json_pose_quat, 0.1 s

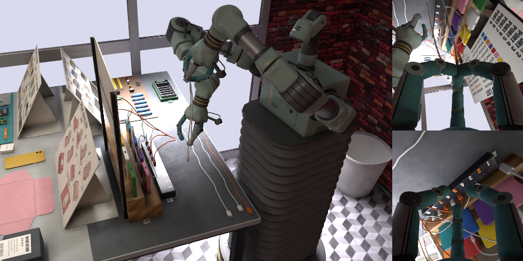R 427 -149 163, 37 8 -93, 91 19 38, 30, tips 0 -23 147, 20 11 147, -20 12 147. L 497 -29 506, 31 -36 -88, 80 60 4, 0, tips 0 7 134, 7 -4 134, -6 -3 134. Base. Camera 1034 944 1116, -41 -70 -59, -87 49 3
{"right": {"position": [0.427, -0.149, 0.163], "rotation": [0.121, 0.618, 0.762, 0.148], "gripper": 0.030, "thumb": [0.000, -0.023, 0.147], "index": [0.020, 0.011, 0.147], "middle": [-0.020, 0.012, 0.147]}, "left": {"position": [0.497, -0.029, 0.506], "rotation": [0.225, 0.439, 0.865, -0.092], "gripper": 0.000, "thumb": [0.000, 0.007, 0.134], "index": [0.007, -0.004, 0.134], "middle": [-0.006, -0.003, 0.134]}, "base": [0.000, 0.000, 0.000]}

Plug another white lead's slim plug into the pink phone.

{"right": {"index": [0.020, 0.012, 0.147]}, "left": {"position": [0.496, -0.029, 0.506], "thumb": [0.000, -0.003, 0.126], "index": [-0.005, 0.003, 0.123], "middle": [0.007, 0.004, 0.123]}}
